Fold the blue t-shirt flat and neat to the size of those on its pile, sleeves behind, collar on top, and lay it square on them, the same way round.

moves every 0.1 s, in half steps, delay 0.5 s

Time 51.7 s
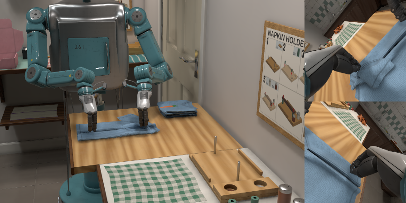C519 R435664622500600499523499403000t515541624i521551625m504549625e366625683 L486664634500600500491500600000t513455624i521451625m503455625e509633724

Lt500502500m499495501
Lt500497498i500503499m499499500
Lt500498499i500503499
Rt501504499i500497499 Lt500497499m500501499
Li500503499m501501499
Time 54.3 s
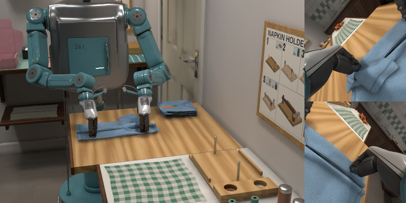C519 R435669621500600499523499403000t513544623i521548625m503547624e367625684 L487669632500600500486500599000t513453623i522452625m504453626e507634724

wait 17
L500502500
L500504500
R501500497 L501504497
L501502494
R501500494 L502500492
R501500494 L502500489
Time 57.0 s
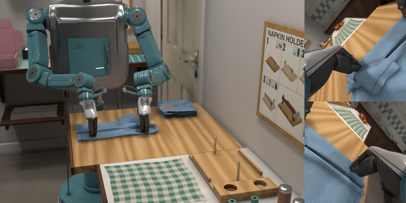C519 R435669620500600499523499403000t514545622i521549625m505547624e368625684 L487670631500600500486500599000t513453623i522452625m503453626e506634723

R503500493 L503500486
R503500493 L503502486
R501500494 L502502489
R500500493 L502500489
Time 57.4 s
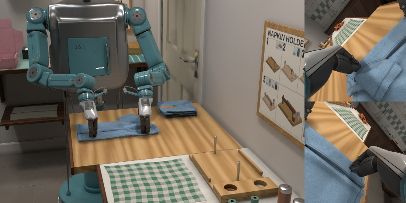C519 R436669619500600500523500403000t514545622i521549625m505547624e369624683 L488670628500600500486500599000t513453623i522452625m503453626e506633721

R501500494 L503500491
R502500496 L502502492
hold
hold
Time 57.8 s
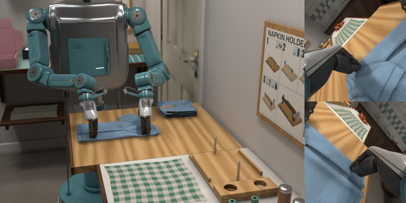C519 R436669617500600500523500403000t514545622i521549625m505547624e369623683 L489670625500600500486500599000t513453623i522452625m503453626e506633719

hold
hold
hold
hold
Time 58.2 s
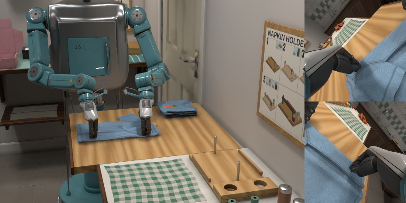C519 R436669617500600499523499403000t514545622i521549625m505547624e370623682 L489670624500600500486500599000t513453623i522452625m503453626e505632717

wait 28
R501500497 L502500496
R501500494 L501500494
R502500492 L502502492
R502500492 L502502492
R502500492 L502500492
R502500492 L502500492
R503500491 L503500491
R503498491 L503500491
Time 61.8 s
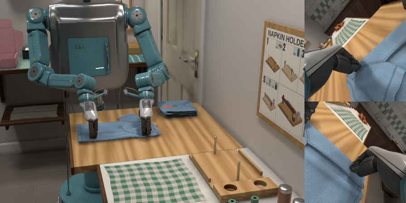C519 R436669616500600499523500403000t514545622i521549625m505547624e371622682 L489670623500600500486500599000t513453623i522452625m503453626e505632716

R502500492e500490488 L502500492
R501500494e496490486 L500500493
hold
hold
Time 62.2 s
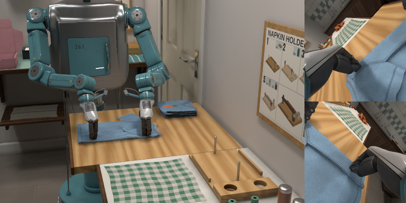C519 R437669614500600500523500403000t514545622i521549625m505547624e372621681 L489670621500600500486500599000t513453623i522452625m503453626e505632715

hold
hold
L500502500
hold
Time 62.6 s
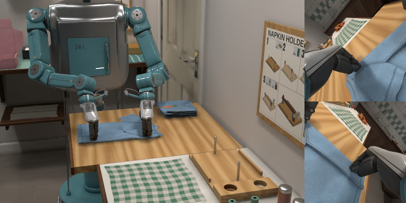C519 R437669613500600499523499403000t514545622i521549625m505547624e371620679 L490670620500600500486500599000t513452623i522452625m503453626e505631714

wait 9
R500494500e506498506 L500494500
R500480500e513490516 L500482500e495484503
R500464500e520476523 L500464500e488470503
R500452500e522464524 L500450500e486460504
R500444500e521460522 L500442500e489456502
R500450500e516460518 L500452500e491458501
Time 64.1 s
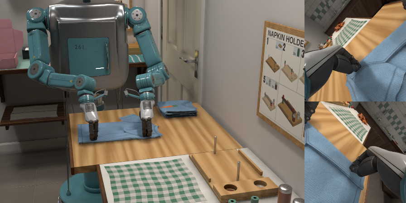C519 R437669613500600499523499403000t514545622i521549625m505547624e372620679 L490670620500600500486500599000t513452623i522452625m503453626e505631714

R500458500t504523488i498483491m500494496e514460515 L500458500t502503501i499498500m501497499e491460504
R499462498t503516492i499488494m499497498e514458515 L500462500t501504501i500497501m501496500e491460504
R500464500t502508496i500493497m499499500e514458515 L500462500t501502500i501500500m500498500e491458504
R501466502t501499499i499499500m500502501e515458516 L500464500t501494497i500507498m500502499e491458504
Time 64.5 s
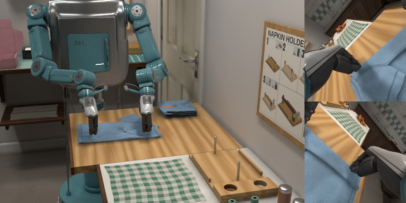C519 R437661613500600500523500403000t514545622i521549625m505547624e376613684 L490661620500600500486500599000t513452623i522452625m503453626e502623714

R500472500t499494501i497505502m500502501e518458517 L500472500t500499500i500504499m500500499e489460505
Ri499502501e516474514 Lt500501500i499502499m500499500e489476505
Rt500496501 Lt500502500i499501500
Lt500502500
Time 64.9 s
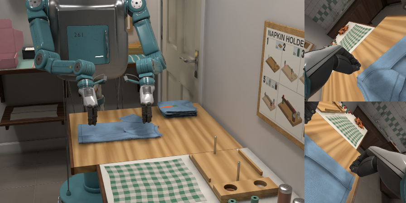C519 R437651612500600500523500403000t514548621i525546624m503548624e379605687 L490652620500600500486500599000t514455623i522447626m504450626e500614714

Rt500496501i500502501 Lt500500499
R500498500m500502501 Lt500499499
Li501500500
R498500504t500496501i501503501 L497500507500498500500t501500500i501498501m500499500
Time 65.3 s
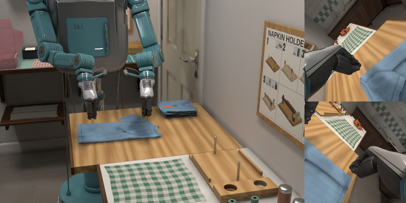C519 R437647613500600500523500403000t513545621i523549625m503549625e381599690 L490647620500600500486500599000t514455623i522450626m503450625e498609715

R493502514t500492501i502508501m499506500 L494502520500494500500t500508501i501492502m499493501
R488504526500502500500t500486502i501514502m499511501e476520511 L488506536500490500500t500517501i501484501m499486501
R486506533t501487501i501515501m500514500e466522510 L485506547500486500500t500519501i501483500m500483500
R483508537i499509500m501509500e460522509 L484506553500484500500i500487499
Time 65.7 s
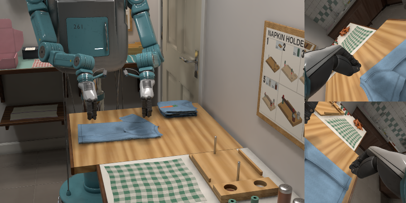C519 R437647613500600499523499403000t513544621i523549625m503550626e381599690 L490647620500600500486500599000t513457622i522450626m503449626e498609715

R481510541503502501500t501497500i499507498e457520511 L483508559500484500500t501506500i498494499
R480508544t501499501i499503499e454518510 L482508564500482500500t501501500
R478510547500502500500t501500501i499502499e456520516 L479508568500480500500m501500500
R478510547500502500500e461522525 L479510571500480500500e487516558
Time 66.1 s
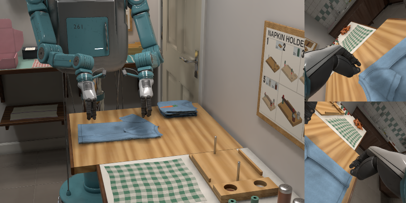C519 R435647616500600499522499402010t513533623i523557627m502559626e377603692 L488648625500600500481500598013t513468623i523439627m502439626e497612721

R478510550t501501500m501500499e467524531 L479510571500480500500t501499501i499501500e502510556
R478510550500502500500t501501500i499499499m501499499e470522531 L482510571503480501500e500508555
R479510549i499499500 L479510571503480501500e485508555
R478510547503502501500 L478510569500482500500
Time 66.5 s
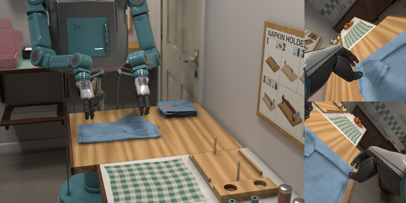C519 R432649625500600500521500402023t514527624i522565626m503566626e368607695 L485650638500600499468501595031t514476624i522430626m503430626e493617733

R479510545 L480510565500482500500e492504550
R481510541500502500500 L482510561500482500500e505500542
R483510537500502500500 L485508557502484499500e499498539
R485508536 L486506552502486499500e487498539
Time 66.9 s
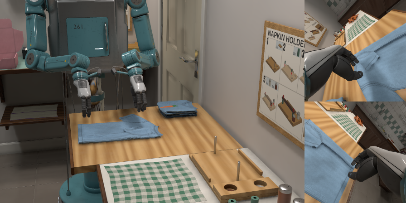C519 R427651636500600499520499402022t515528624i521565625m504565625e361612702 L480652653500600500454500589030t515476624i521431626m504431626e492619745

R485506531500502500500 L486506545500488500500e485500536
R490504521 L490506533501490502500
R497502509
R499500503
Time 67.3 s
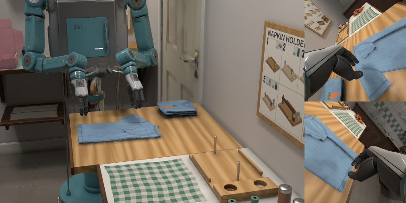C519 R423654645500600500519500402021t515528624i521565626m504565625e355615708 L476654667500600499443501582029t515475625i521431626m504431626e491619755

hold
L500500500
R500502500
R500508500 L499506503
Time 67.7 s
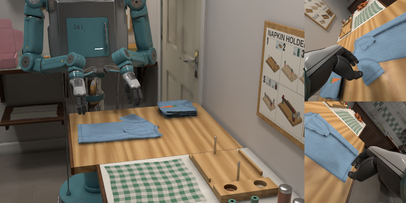C519 R420655651500600500518500402021t515528624i521565626m504565625e353617712 L474655675499600500436500577029t515475625i521431626m504431626e489619761

R500514500 L500514504500498500500
R500522500 L500522507
R500526500 L500526507499498498500
R500528500 L498528508500496500500
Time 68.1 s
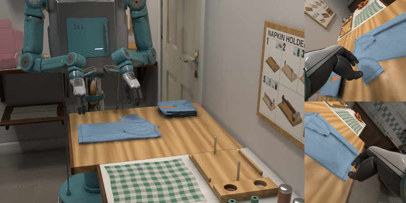C519 R420655651500600500518500402021t515528624i521565626m504565625e353617712 L474655675499600500436500577029t515475625i521431626m504431626e489619760

R498528501 L498528508500496500500
R498528501500498500500 L500528507500496500500
R498528501 L500526507
R500524500 L500524507500498500500e507498503
